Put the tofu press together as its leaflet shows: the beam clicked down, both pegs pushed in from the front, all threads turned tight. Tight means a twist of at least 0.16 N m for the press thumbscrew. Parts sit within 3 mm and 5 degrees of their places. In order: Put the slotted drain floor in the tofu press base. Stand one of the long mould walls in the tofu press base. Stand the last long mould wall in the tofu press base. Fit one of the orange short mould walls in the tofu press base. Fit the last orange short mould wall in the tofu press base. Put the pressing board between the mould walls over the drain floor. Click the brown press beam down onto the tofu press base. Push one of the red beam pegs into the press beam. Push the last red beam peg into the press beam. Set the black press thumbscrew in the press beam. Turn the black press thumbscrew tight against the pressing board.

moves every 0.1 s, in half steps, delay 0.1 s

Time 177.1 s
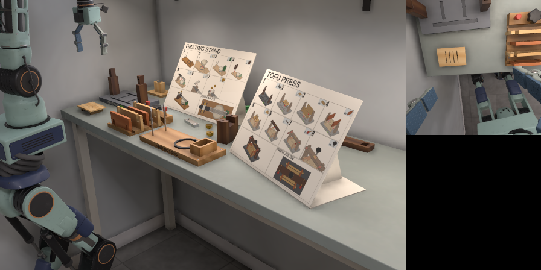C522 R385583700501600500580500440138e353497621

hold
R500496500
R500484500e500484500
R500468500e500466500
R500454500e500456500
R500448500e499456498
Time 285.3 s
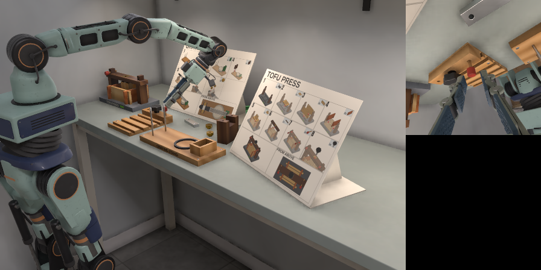C522 R463629672431571485520499402030e442553635

R495516498
R498504501
hold
R500500500500500500478
hold
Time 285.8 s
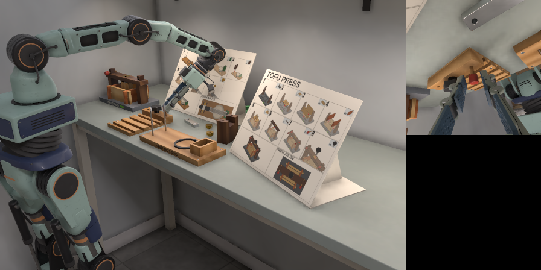C522 R461633672431571485521499402030e442554635

hold
hold
hold
hold
R501490502
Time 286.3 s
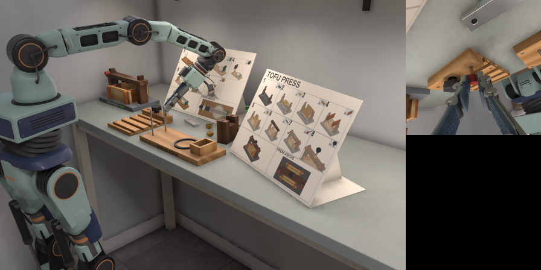C522 R462633672431571485521499402016e442554635

R501474502
R499456503
R496440502
R488438512499498494500
R476448524500494480500
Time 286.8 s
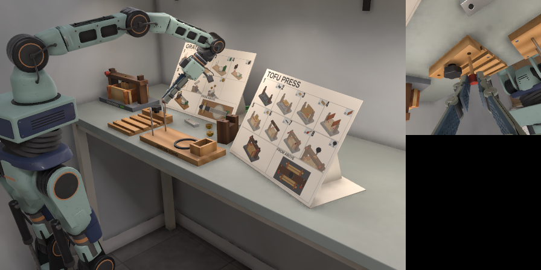C522 R461623672432571485520499402016e442547635

R467462530502490471500
R468476527507490466500
R473486523511490465500
R474490520513490466500
R471492524515490465500
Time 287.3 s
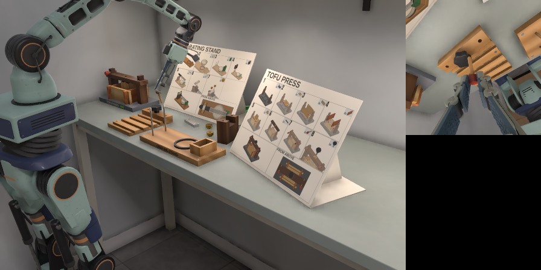C522 R453615679456588486528499404016e428518637

R469494524518492466500
R468494523519492468500
R468494523521492469500
R467494523522494471500
R466496522525494472500
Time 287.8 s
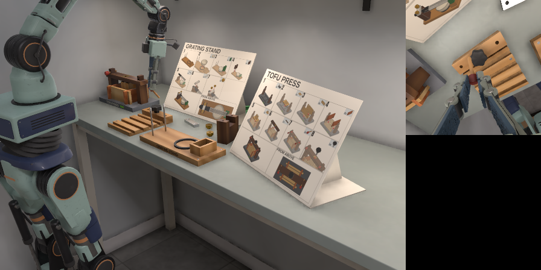C522 R444614685485599501536506407016e411496632

R466498522526492474500
R465498520526492474500
R465498520526494475500
R463498521529494476500
R463498521529494476500
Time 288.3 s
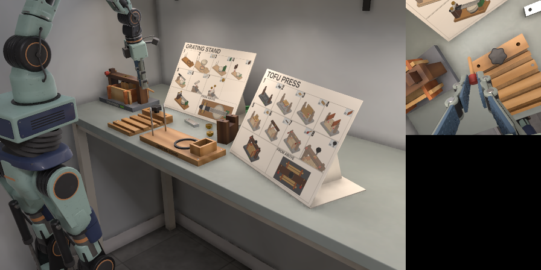C522 R435614691509597525545518413016e397484624

R463500521529494476500
R462500519532494477500
R462500519532494477500
R462500519531494480500
R459502520531492480500
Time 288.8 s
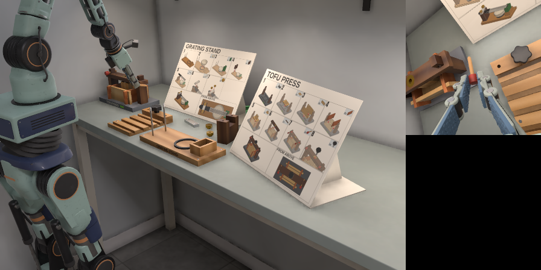C522 R424614696526582552555531423016e390480621

R455502522530494483500
R448504527527494486500
R456504530518494492500
R480504529510496498500
R494504522
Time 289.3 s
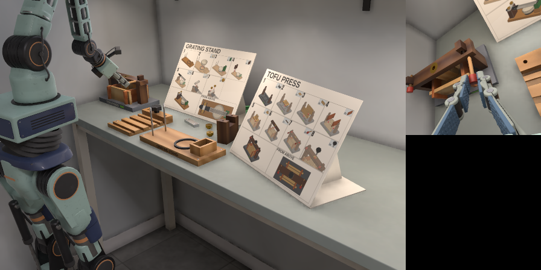C522 R413615702531565569564540434016e390485630

hold
hold
hold
hold
R502500504
R501500506
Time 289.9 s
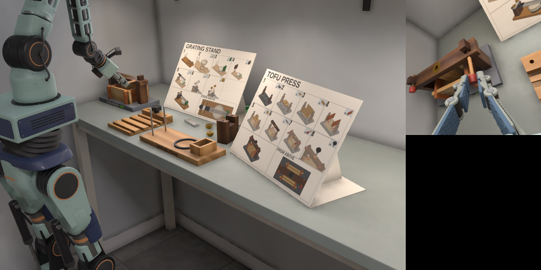C522 R412615705531564570564541435016e391486632

R501500508
R503498507
R507500506
R508500508
R508500508
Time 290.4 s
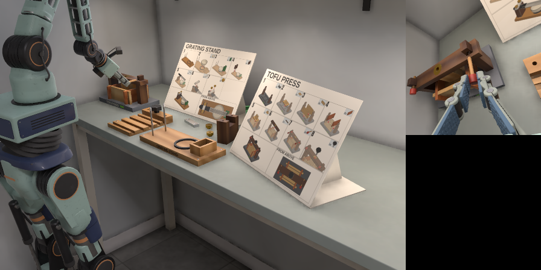C522 R413615706531564570564541435016e391486633

R508500508
R510500507
R510500507
R508500508
R508500508
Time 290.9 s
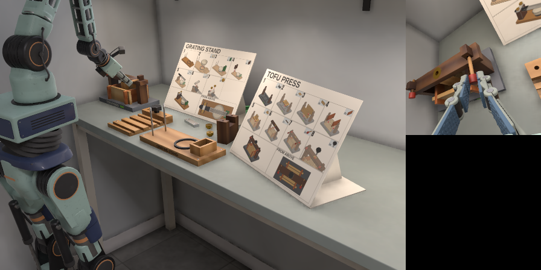C522 R415615708531564570564541435016e392487633

R508500509
R508500508
R507500506
R508500508
R508500509
